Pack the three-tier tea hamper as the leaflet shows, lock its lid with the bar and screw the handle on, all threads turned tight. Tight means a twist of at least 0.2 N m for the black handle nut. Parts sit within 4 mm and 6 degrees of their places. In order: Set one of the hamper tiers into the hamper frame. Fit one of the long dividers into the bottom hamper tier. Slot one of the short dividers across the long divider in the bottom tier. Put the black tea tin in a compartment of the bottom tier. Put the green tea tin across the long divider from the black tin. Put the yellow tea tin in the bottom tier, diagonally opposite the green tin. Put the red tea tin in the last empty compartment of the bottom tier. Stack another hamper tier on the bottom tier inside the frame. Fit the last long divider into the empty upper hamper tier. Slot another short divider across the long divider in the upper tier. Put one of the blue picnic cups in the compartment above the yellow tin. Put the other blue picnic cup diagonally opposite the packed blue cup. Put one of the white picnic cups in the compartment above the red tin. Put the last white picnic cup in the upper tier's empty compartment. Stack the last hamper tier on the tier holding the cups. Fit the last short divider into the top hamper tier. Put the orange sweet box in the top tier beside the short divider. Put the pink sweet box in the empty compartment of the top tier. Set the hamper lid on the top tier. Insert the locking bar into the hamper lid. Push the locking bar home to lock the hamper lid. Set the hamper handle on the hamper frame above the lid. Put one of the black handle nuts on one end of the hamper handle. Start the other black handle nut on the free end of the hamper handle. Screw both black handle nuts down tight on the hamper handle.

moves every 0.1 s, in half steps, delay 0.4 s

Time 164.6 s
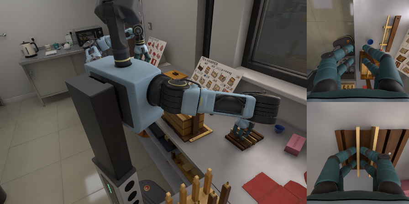C533 R608682428501600500588500547004t518491632i519511631m481511631r481490631e581591366 L475607528500600500589500545020t519518631i519482631m481482631r481518631e401572518

R500440500m500463471r500537471
R499396498t500525483
R498358500502498500500e499450463
R490336506500492502500t500524484e499448471
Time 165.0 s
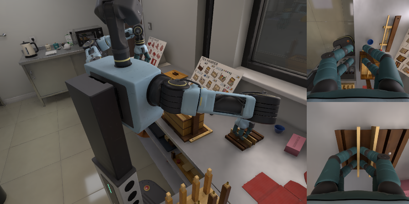C533 R608683427501600500588500547000t518493631i519509631m481509630r481493631e581591366 L475607528500600500589500545020t519518631i519482631m481482631r481518631e401572518

R481330520500482502500e502448484
R455352551498458501500e504458517
R430384584498434501500e509468549
R407426611498412500500e512474587
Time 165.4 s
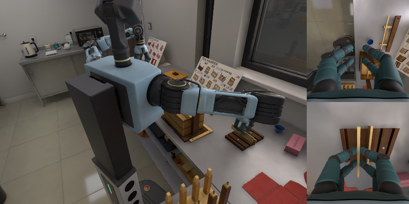C533 R608670428501600500588499547000t518494630i519509630m481509630r481493630e581586361 L475607528500600500589500545020t519518631i519482631m481482631r481518631e401572518

R391460628498398500500
R375482626500388500500
R361494615500384500500
R346496592501382502500
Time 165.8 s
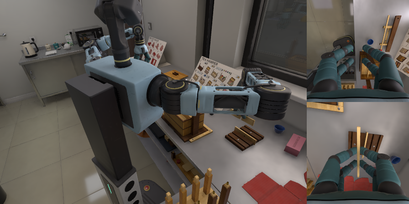C533 R604647433501600500579499561000t518494630i519509630m481508630r481493630e581579361 L475607528500600500589500545020t519518631i519482631m481482631r481518631e401572518

R335498571501382502500e488498592
R325498550501384502500e484492585
R320500537502386500500e479494586
R320506529502390500500e475498585
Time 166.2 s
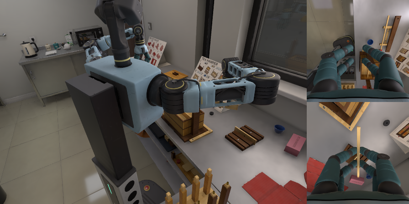C533 R586642453501600500534500594000t518494630i519509630m481508630r481493630e583577377 L475607528500600500589500545020t519518631i519482631m481482631r481518631e401572518

R329514525500394500500
R362530516500416502500
R403542509500440502500
R446538503501466502500
